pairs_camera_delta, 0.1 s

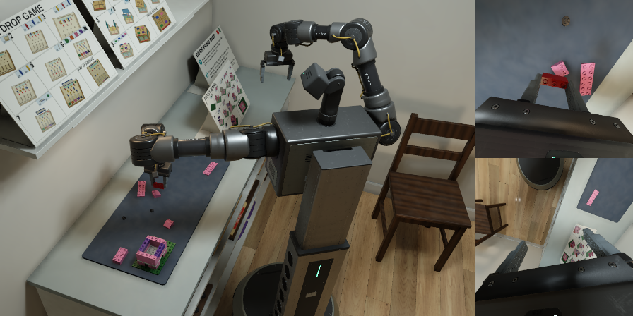R 163 -342 1886, -6 75 65, -97 10 -21, 110. L -347 114 1956, -7 75 66, -98 -19 12, 47. Base. Camera 2266, 6 -75 -66

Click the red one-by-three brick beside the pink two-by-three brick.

R: position x=+0 y=+0 z=+0 rotation rx=+0.1 ry=+0.0 rz=+0.0 | L: position x=+8 y=+36 z=-47 rotation rx=+0.0 ry=+0.9 rz=+0.7 grip=-10 | base forward=+0 left=+0 turn_left=+0.0
